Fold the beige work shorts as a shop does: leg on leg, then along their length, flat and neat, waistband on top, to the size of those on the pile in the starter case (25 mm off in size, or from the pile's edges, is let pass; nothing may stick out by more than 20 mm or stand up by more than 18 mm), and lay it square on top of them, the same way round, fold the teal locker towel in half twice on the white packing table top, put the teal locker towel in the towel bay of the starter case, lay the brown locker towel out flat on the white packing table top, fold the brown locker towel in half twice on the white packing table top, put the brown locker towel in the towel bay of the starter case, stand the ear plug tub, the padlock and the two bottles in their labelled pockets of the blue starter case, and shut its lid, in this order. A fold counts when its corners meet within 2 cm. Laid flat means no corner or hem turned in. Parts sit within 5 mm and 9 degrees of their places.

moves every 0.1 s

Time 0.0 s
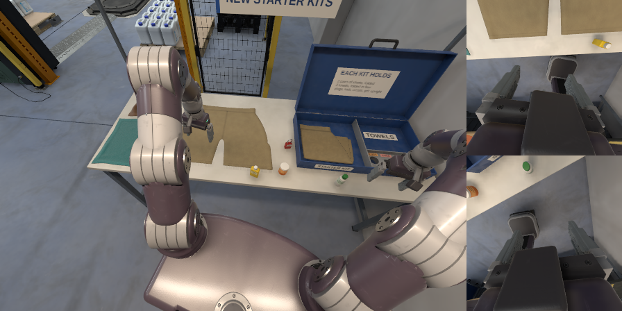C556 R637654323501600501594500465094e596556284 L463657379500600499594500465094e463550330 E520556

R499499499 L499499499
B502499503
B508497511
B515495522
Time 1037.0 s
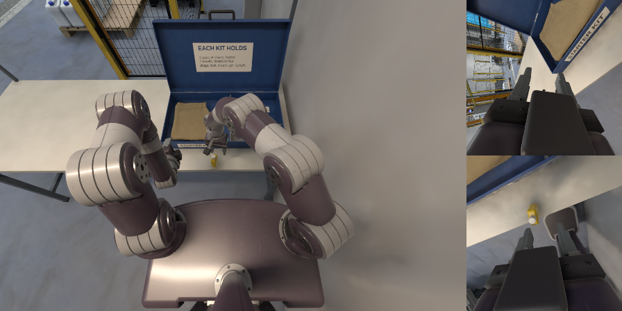C562 R480697361500600500598500479050e506587323 L431674356481550585524586455051e440578319 E500562

R490502501 L493488503498501507500
R491502501 L493489503498502507500
R491501502 L494490503499502506500
R492502501 L495492502499501505500
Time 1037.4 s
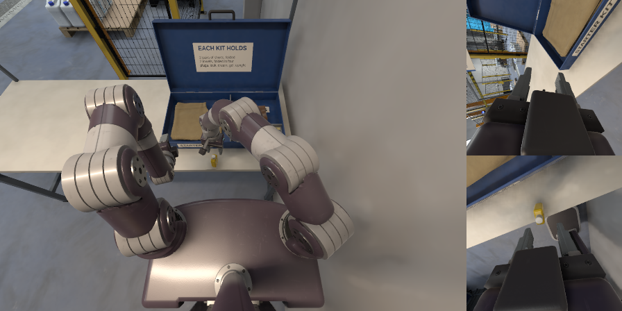C562 R476698362500600500598500479050e504590323 L428670358479550584514587452051e439573317 E500562

L497495501
L499497500500500501500
hold
hold
hold
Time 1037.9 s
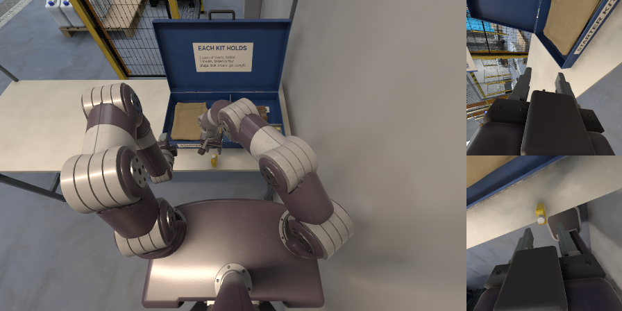C562 R475698362500600500598500479050e503591323 L427669358478550584512587451051e438572316 E500562

hold
L502499499
hold
L502499499
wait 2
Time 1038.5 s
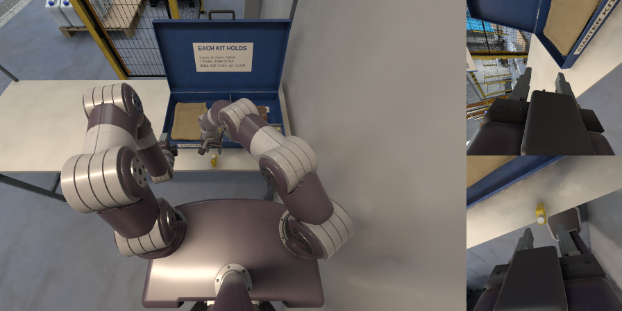C562 R475698362500600500598500479050e503591323 L427669358478550584512587451051e439572317 E500562

R500502500
R499506501500500500497
R498509502
R498511501
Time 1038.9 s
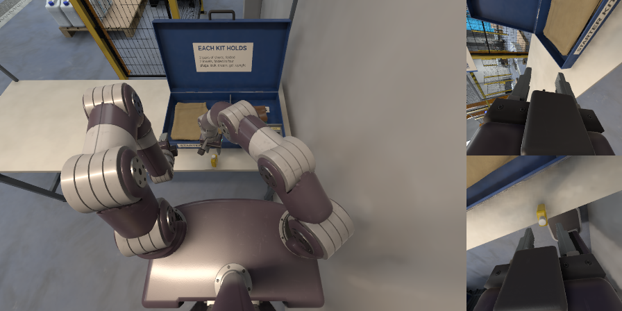C562 R474701363500600500598500479047e503594324 L427669358478550584512587451051e439572317 E500562

R499513501
R499514502
R499515501
R500515500
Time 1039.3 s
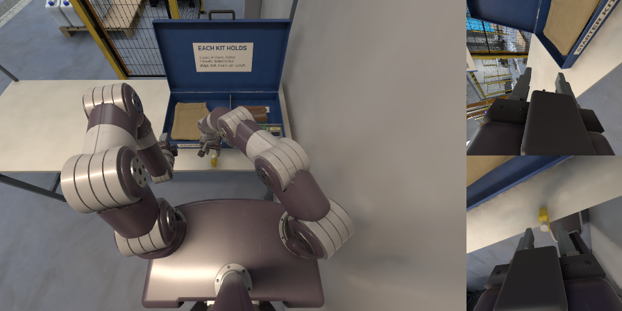C562 R473708364500600500598500479047e502600325 L428669358478550584512587451051e439572317 E500562

R501516499
R501517499
R501516499
R501516499
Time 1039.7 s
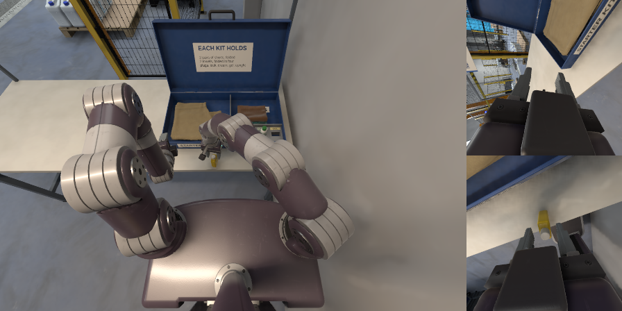C562 R473715364500600500598500479047e502608325 L428669358478550584512587451051e439572316 E500562

R501516499
R501514499
R501513499
R501512499
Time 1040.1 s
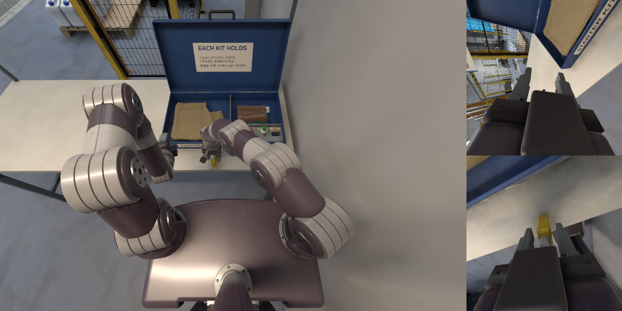C562 R473722364500600500598500479047e502614325 L428669358478550584512587451051e439572316 E500562

R501510499
R501508499
hold
R500500500
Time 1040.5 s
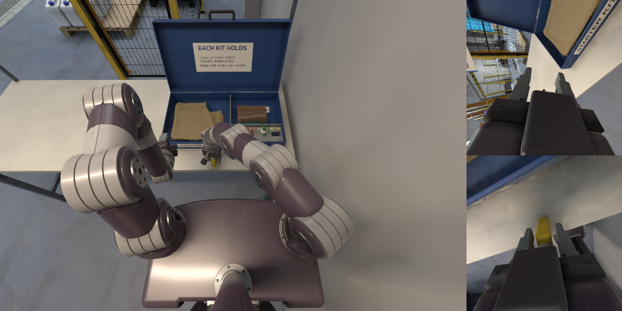C562 R473726364500600500598500479047e502618325 L428669358478550584512587451051e439572316 E500562

hold
hold
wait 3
R502499499
hold
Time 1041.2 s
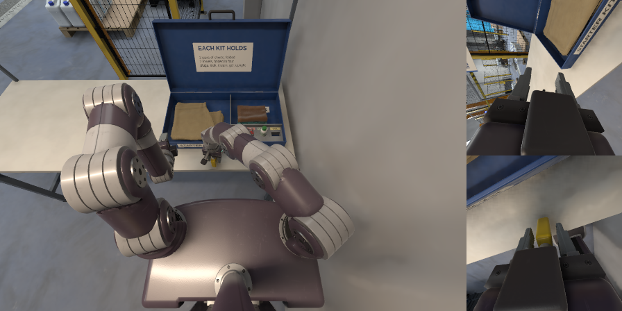C562 R474726364500600500598500479047e502618325 L428669358478550584512587451051e439572316 E500562

hold
hold
R501499499500500500492
hold
R501499499500500500497
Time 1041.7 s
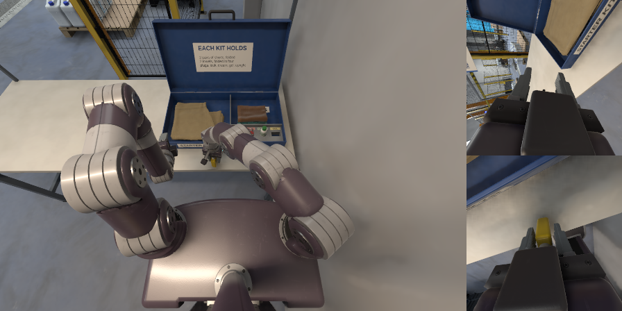C562 R474726364500600500598500479039e502618325 L428669358478550584512587451051e439572316 E500562

hold
R501499499500500500492
hold
R501499499500500500492
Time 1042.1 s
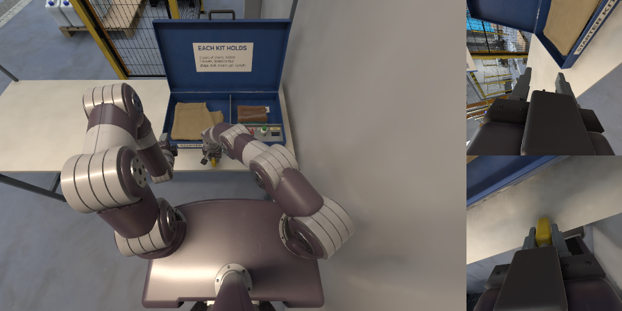C562 R474726364500600500598500479030e502618325 L428669358478550584512587451051e439572316 E500562

hold
hold
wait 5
R501490499
R501481499
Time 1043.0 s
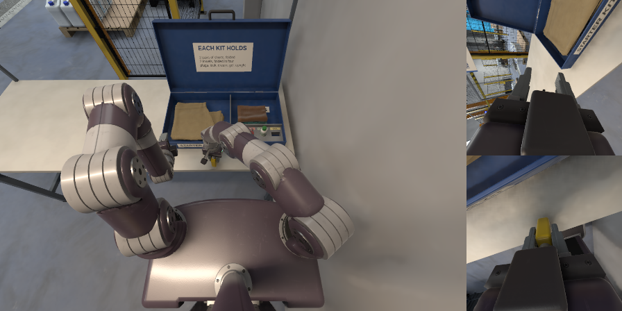C562 R474724364500600500598500479030e502617325 L428669358478550584512587451051e439572316 E500562

R500475499500499500500
R501474498500498500500
R501474499500498500500
R501477499500497500500
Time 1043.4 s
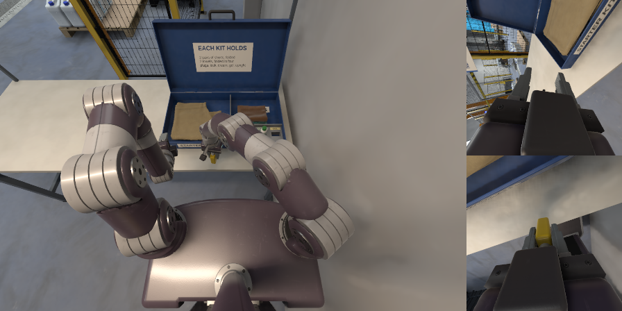C562 R474713364500600500598500482030e502606325 L428669358478550584512587451051e439572317 E500562

R501481500500496500500
R503485499499496500500
R506487499499495500500
R509488498500493500500
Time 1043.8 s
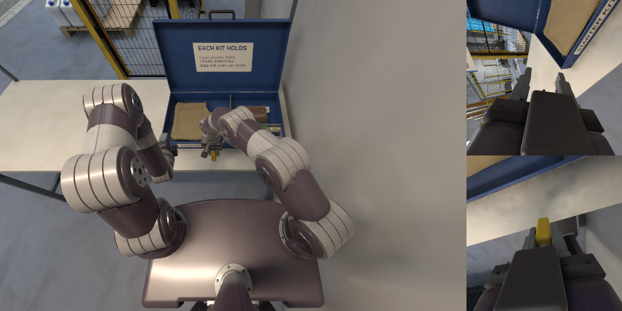C562 R475707364500600500599500489030e503600325 L428669358478550584512587451051e439572316 E500562

R513488498500491500500
R517488498500489500500
R521489497500487500500
R523490496500486500500
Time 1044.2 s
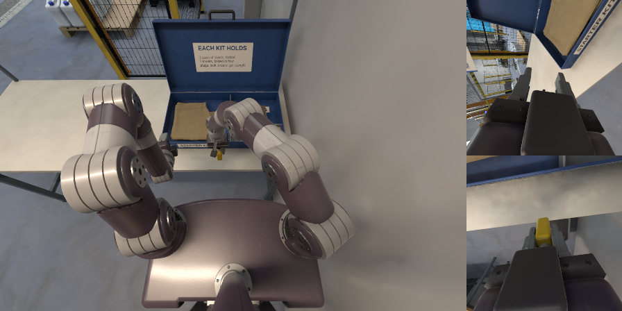C562 R483702363499600500600501508030e506592325 L428669358478550584512587451051e439572316 E500562

R525491496499485499500
R527491496499484499500
R529492496500484500500
R529493495500484500500
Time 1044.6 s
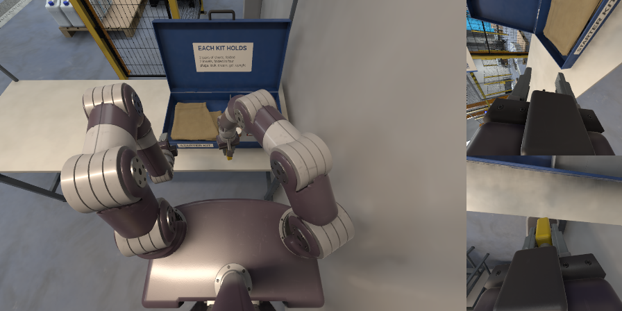C562 R494699362499600500595501531030e513586326 L427669358478550584512587451051e439572316 E500562

R528494495500484500500
R527495495500484500500
R526495495500485500500
R525496495500485499500
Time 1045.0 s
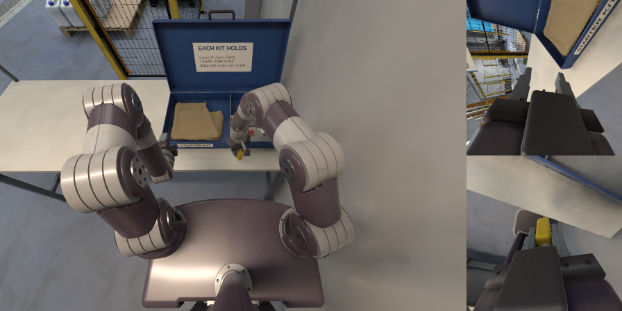C562 R504697360499600500586501551030e519581326 L427669358478550584512587451051e438572317 E500562

R524496495500486499500
R524496495500486500500
R524496494500486500500
R525497493500486500500
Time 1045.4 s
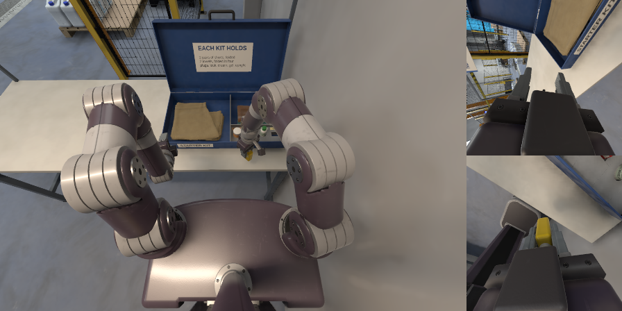C562 R516696358499600500571500571030e526578326 L427669358478550584512587451051e438572316 E500562

R525497493500486500500
R524497493500486499500
R523497493500487499500
R523497492499487500500
